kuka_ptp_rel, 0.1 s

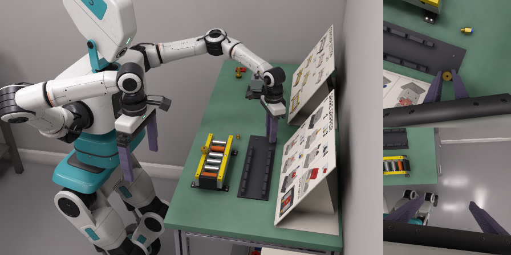R joints -11 135 33 94 -44 99 -154, 381 -337 1145, 0 0 -100, 0 -100 0, 128. L joints 102 31 -110 64 -75 82 68, 588 254 879, 0 1 -100, -62 79 0, 25. Torso joints 300. Base. Camera 948 -1203 1956, -35 74 -57, 92 40 -5

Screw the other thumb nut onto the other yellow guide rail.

R: PTP_REL {A1 0.04, A2 -0.04, A3 -0.01, A4 0.05, A5 -0.02, A6 -0.01, A7 0.02}
L: PTP_REL {A1 0.66, A2 0.00, A3 0.20, A4 -0.03, A5 0.22, A6 0.73, A7 0.21}
L: GRIP(0.3)
